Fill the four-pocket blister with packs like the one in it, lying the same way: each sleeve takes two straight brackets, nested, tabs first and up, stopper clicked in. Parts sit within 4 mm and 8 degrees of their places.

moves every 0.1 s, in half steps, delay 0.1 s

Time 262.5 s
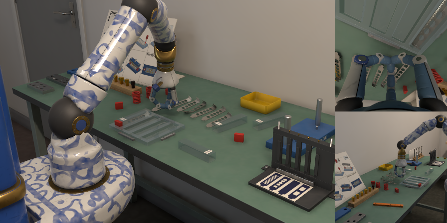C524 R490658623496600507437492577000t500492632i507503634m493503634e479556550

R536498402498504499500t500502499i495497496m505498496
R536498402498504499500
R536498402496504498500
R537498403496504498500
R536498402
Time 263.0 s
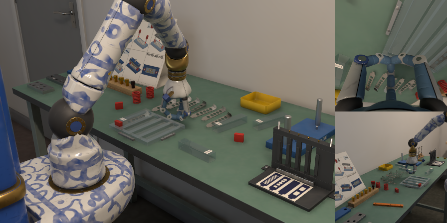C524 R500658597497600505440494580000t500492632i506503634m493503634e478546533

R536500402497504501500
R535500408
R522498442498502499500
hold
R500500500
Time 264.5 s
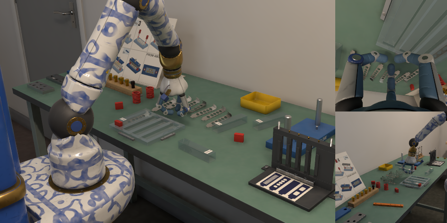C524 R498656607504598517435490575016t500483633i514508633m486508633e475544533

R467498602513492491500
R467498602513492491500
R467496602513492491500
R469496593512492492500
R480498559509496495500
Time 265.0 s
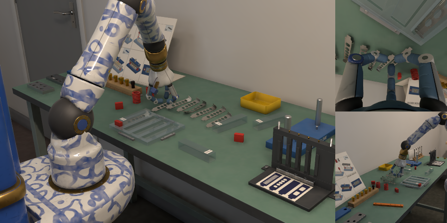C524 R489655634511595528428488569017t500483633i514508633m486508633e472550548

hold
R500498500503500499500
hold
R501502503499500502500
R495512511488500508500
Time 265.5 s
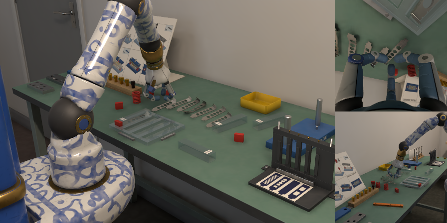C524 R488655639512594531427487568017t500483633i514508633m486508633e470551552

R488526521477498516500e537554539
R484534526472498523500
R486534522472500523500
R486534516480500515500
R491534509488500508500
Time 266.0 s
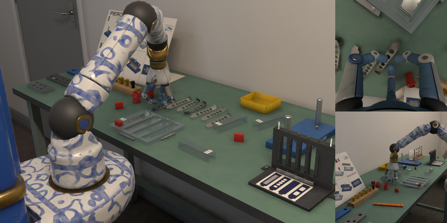C524 R484662644496599510429490569017t500483633i514508633m486508633e478565562

R497520503
R500506500499500502500
hold
hold
Rt500501501i497499500m502498500
Rt500504501i495497500m504497500
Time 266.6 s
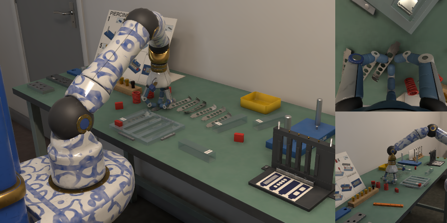C524 R483665644493600507429491570016t500484632i514508633m486508633e479571566

R500500500m504497500
Rt500503501i495497500m505497500
Rt500503501i495497500m505497500
Rt500504501i495497500m505497500
R501500498i495496499m505497499
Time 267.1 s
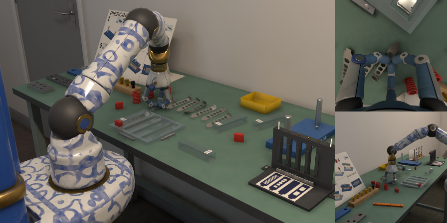C524 R483665644493600507429491570004t500489632i508506634m492505633e478571566

Rt500504501m504497499
Rt500504501
R503502499t500504500
Rt500501499i495496496m505496496
R501500498t500502498i493495495m507495495
hold
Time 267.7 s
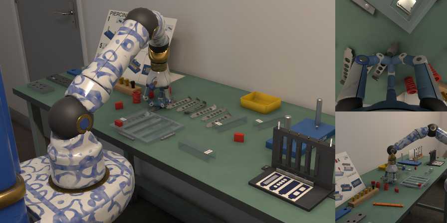C524 R483664644493600507429491570000t500494632i506505635m493505635e478570566

hold
hold
hold
hold
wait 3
R503470493
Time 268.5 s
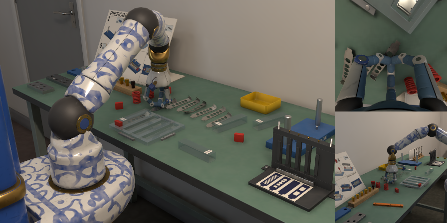C524 R483665644493600507429491570000t500493632i506504634m493504634e478570566

R508444477
R519454443498504499500
R531484411498506499500
R538498396498506499500
R537500394498506499500
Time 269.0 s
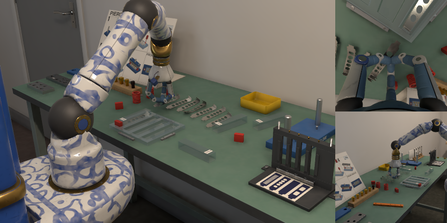C524 R487657633494600507430491571000t500493632i506504634m493503634e479560556

R537500394496506498500
R537500394496506498500
R537500394496506500500
R539500395497506501500
R539500395498506499500
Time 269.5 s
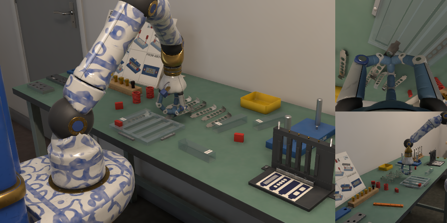C524 R497657605496600505435493575000t500493632i506504634m493503634e479549537

R537500394496506498500
R536500396496506498500
R535502404
R522500437498502499500
R508500477
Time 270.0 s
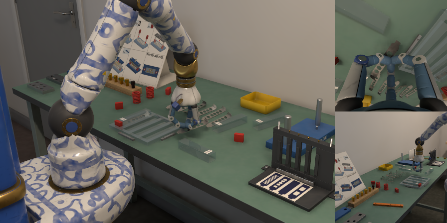C524 R508657577497600505438495578000t500493632i506504634m493503634e476542522

hold
hold
R506520507497502501500
R509538513497504501500
R515532516
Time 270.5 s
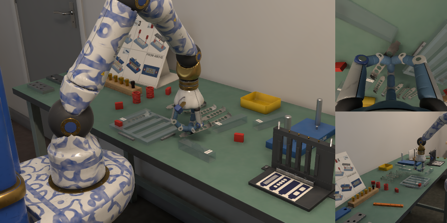C524 R509659575497600504439496579000t500493632i506504634m493503634e477543522

R516514514
R515502511
R515500511
R522500514
R532500521
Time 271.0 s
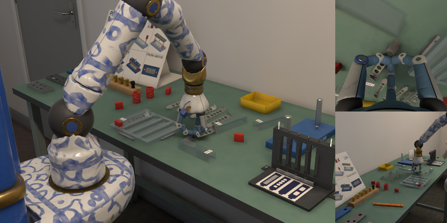C524 R513663578497600503440496580000t500493632i506504634m493503634e482547525

R543500526
R543500526
R528500517
R510500507
hold
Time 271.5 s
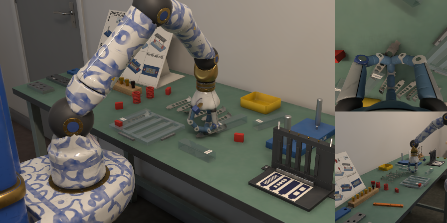C524 R522663584497600503440496580000t500493632i506504634m493503634e488552528

hold
R499498502t500501499i495497496m505498496
R497496503t500495500i502501497m498501497
R497496503t500488501i510505498m491506498
R497496503t500487502i512506499m489507499
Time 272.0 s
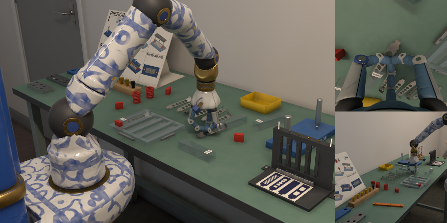C524 R522663585497600503440496580000t500492632i506504634m493504634e488552528

R498494505t500491500
R497492503
R491494491499488497500t500499499
R487498481499476497500i501501500
R484500477499470497500
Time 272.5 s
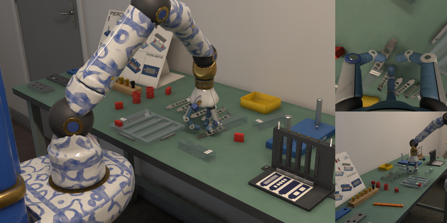C524 R521662585497600503439496579025t500479632i518510633m482510633e486551528

R482500477498468499500
R482498477497468497500
R484498477497468497500e494490480
R484500477498468499500
R484500477498472499500
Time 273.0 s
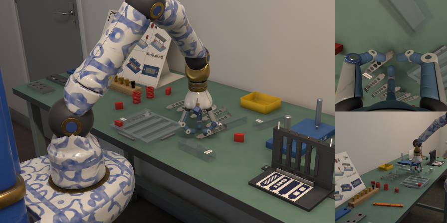C524 R516662578500600501418500557026t500479632i518510633m482510633e484548524

R489500486498482499500
hold
hold
hold
R501516498500496500500
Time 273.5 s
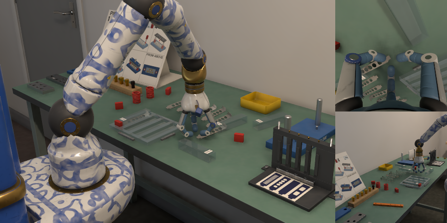C524 R514662575500600500410500545026t500479632i518510633m482510633e483547521

R503532499500492500500
R503526499
R500508500500498500500
hold
hold
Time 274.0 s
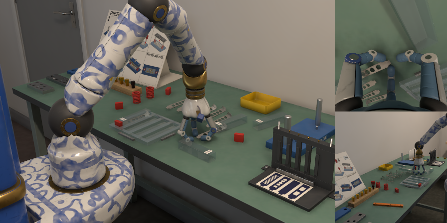C524 R515666575500600500409500541026t500479632i518510633m482510633e486549522

Rt500503500i498499500m502499500
Rt500505500i496498500m504497500
hold
Rt500504500i496497500m504497500
Rt500504500i496497500m505498500
Rt500499500i496497500m501500500
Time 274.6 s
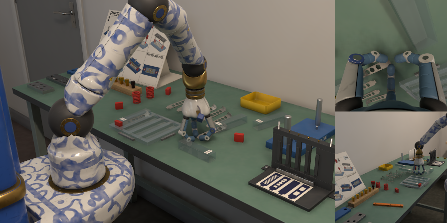C524 R515666575500600500409500541016t500484633i514508633m486508633e486549522

R500502500i495498500
Ri495498500
R500502500i496498500
Ri496498500
Ri496498500
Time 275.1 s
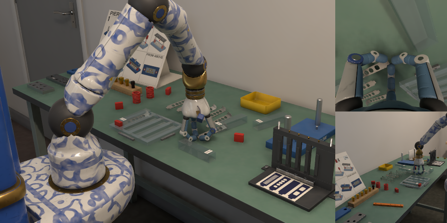C524 R515666575500600500409500541011t500483632i507504632m487508632e486549522

Rt500501500i500499500m501499500
Rt500504499i498499498m504498498
Rt500504498i497498497m505497497
Rt500504499
R500502500i498499499m502498499
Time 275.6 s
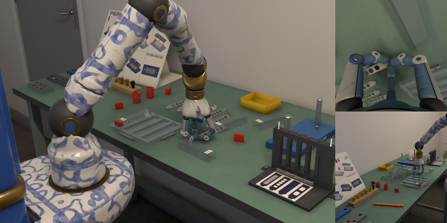C524 R515667575500600500409500541005t500485632i504502630m490506631e486549522

Rt500501500i500500501m501499500
hold
hold
Rt500502499i499500499m502498499
Ri498499499m502497499
Rm503497498
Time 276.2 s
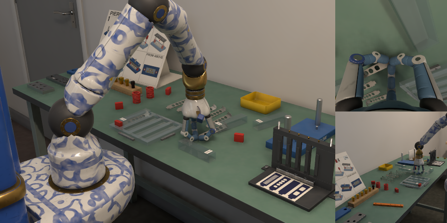C524 R515667575501600500409500541004t500486632i504502631m490507631e486549522

Rt500503499i498499498
hold
R506498505499502502500
R516494514499504502500
R529496522500504500500t500502499i499500500m502497499
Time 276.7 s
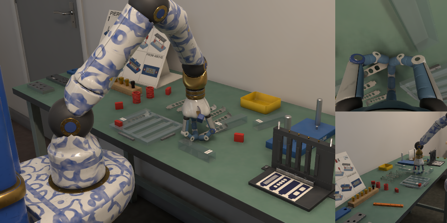C524 R515667575500600500409500542003t500486632i503501630m490507631e486549523

R537498525i500501501m501498500
R540498527
R539500524t500501499
R526500516
hold
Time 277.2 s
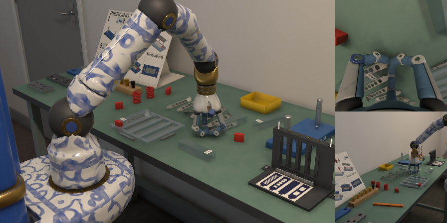C524 R525666582500600500410500543004t500486632i503502631m490507632e492555526

hold
hold
R500500500500502500500
Rt500501500
Rt500501500m501500500
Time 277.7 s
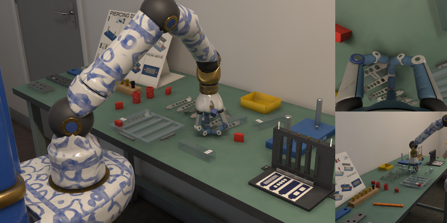C524 R526666583500600500410500544004t500486632i503502631m490507632e492555526

Rt500499500i501501500m499501500
Rt500498500i502501500m498501500
Rt500497500i503502500m497501500
Rt500496500i503502500m497501500
Rm498501500
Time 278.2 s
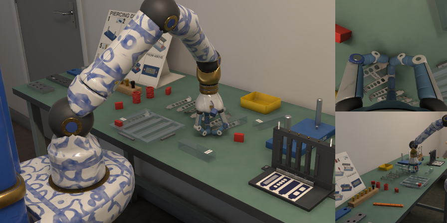C524 R526666583500600500410500544006t500485633i504502631m489507632e492555526

Ri504502501
Rt500501500i507504501
Rt500502500m499500500
Ri505503501
R498500499
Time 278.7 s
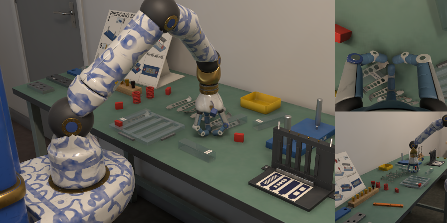C524 R526666583500600500410500544015t500482633i512506632m486508632e492555526

R496496498
R495492496
R496476498
R499454502
R503448519506506496500
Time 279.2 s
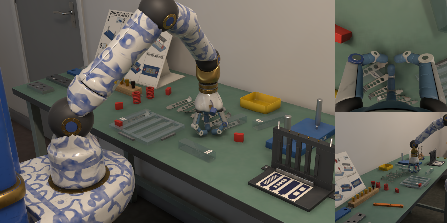C524 R525664582500600500410500544017t500483633i514508632m486508632e491554526

R507464543511514490500
R511482564517520488500
R512494571518522489500
R514496572519522487500
R512496571521522488500
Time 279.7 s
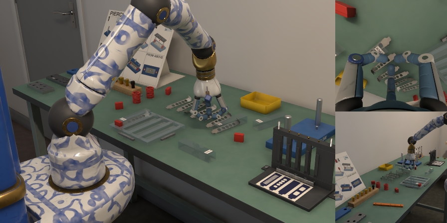C524 R527656595508599510417501556017t500483633i514508632m486508632e487551529

R512496571523522488500
R512496571523522488500
R508498556518516490500
R503498528509508495500
R502498505
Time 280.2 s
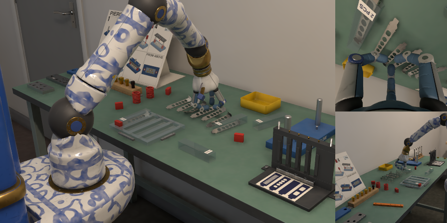C524 R530655612520595524428498570017t500483633i514508632m486508632e484553537

hold
hold
R499510506493500510500
R496520514486500520500
R494526517483500523500
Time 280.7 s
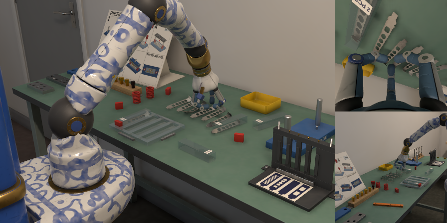C524 R530655614519595524430497571017t500483633i514508632m486508632e486554538

R492524518483498523500
R493524516484498526500
R495528515485500524500
R495528511491500516500
R496526505495500506500
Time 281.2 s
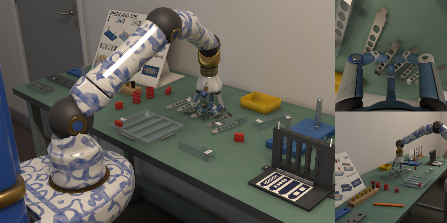C524 R528662618497600509431492572017t500483633i514508632m486508632e494569547

R498516499
R500506500
hold
Rt500499502
Rt500501502i498499500m502499500
R499502502t500503501i496498500m504498500
R499500502t500503501
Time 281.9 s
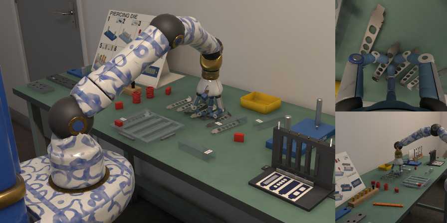C524 R528665619495600506431492572015t500485631i513508632m486508632e496572549

Rt500503501i496497500m504498500
Rt500503501i496497500m504497500
Rt500503501i496497500m504497500
R499500502t500503501i495497500m504497500
Rt500503501i495497500m504497500
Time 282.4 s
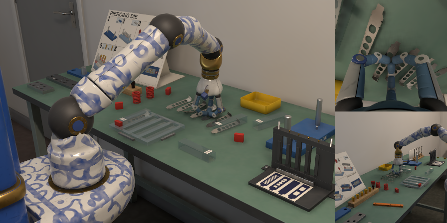C524 R528665619495600506431492572004t500490632i508505633m492505633e496572549

Rt500504501i496497499m505497499
R500502500t500504501
R501502498t500504501
R501500498t500501499i495496496m505497496
Rt500502498i493495495m506495495
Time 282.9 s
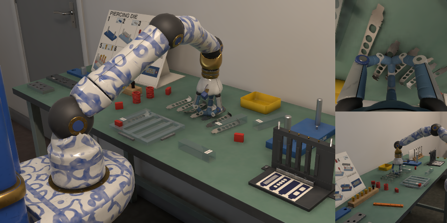C524 R528665619495600506431492572000t500493632i506505635m493505635e495572549

Rm507495495
hold
hold
R500472500
R496446494
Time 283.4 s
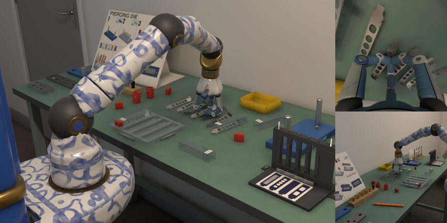C524 R528664619494600506431492572000t500493632i506504634m493504634e495572549

R484448468500504500500
R472468441499506502500
R463484422497508501500
R460494414498510499500
R457498410498510499500
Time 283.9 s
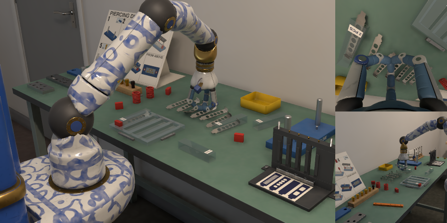C524 R521655606495600506434492575000t500493632i506504634m493503634e490559539

R457498410497510501500
R456498412497510501500
R458500413497508501500t500502499i495497496m506497496
R463510422496508500500
R471518438496508500500
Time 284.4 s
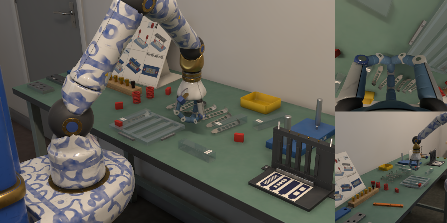C524 R510655582497600505441494581000t500492632i506504634m493503634e479544525

R484512467
R494504489
hold
R500500500
R504498506503500499500m505498496
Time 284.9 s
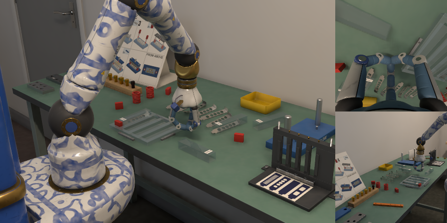C524 R507657576497600504444495582000t500492632i506504634m493503634e475542522

R521498536508500493500t500500499i498499497m502499497
R541496569510500487500t500495500i504502498m497503498
R551494587514500484500t500492501i508504499m493505499
R553494587515500482500t500492501
R553494587515502481500i505503500
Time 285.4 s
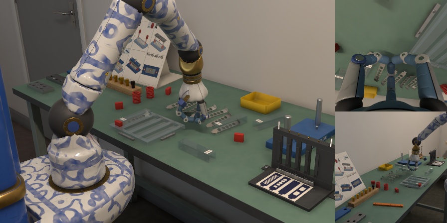C524 R516656591506599512443493582009t500487633i511506632m490506632e478545527

R553494587515502481500
R551494587517500481500i501501500
R549494581516500483500
R532496552510502487500
R511498520
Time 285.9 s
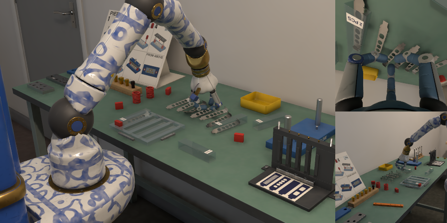C524 R529655613520595525442491581017t500483633i514508633m486508633e483551537

R501498503
hold
R500502500499500502500
R498512510492500514500
R495524520484498526500
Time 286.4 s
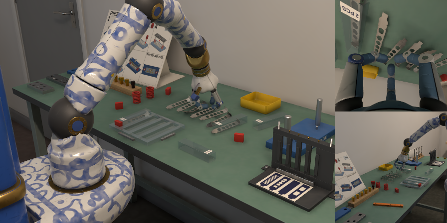C524 R530655614521595524443491582017t500483633i514508633m486508633e483552539

R496532524479498532500
R494532524480500530500
R494534519486500522500
R495536511492500514500
R498522504
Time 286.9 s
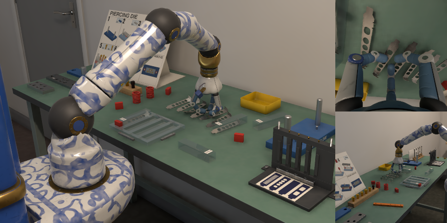C524 R528663619498600509444491583017t500483633i514508633m486508633e493568548

R500508500499500502500
hold
hold
Rt500501502i498499500m503498500
R499500502t500503501i496498500m505497499
hold
